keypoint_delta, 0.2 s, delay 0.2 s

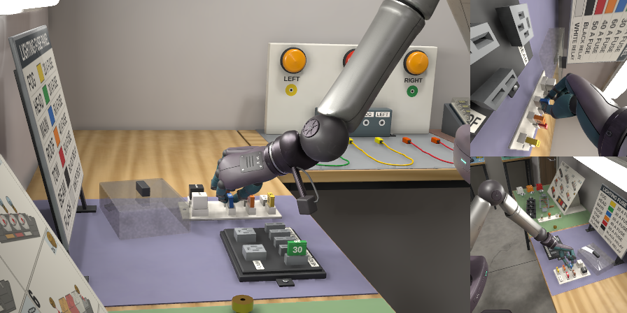R 3 346 1125, -17 66 73, -98 -5 -17, 0, tips 14 37 125, 16 57 126, 7 44 75, -10 40 66, -21 39 60. Camera 1231, 1 23 97, 100 -3 0

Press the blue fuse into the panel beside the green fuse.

R500498500505501501496500499t502509497i501493497m500500497r500500497l501500497
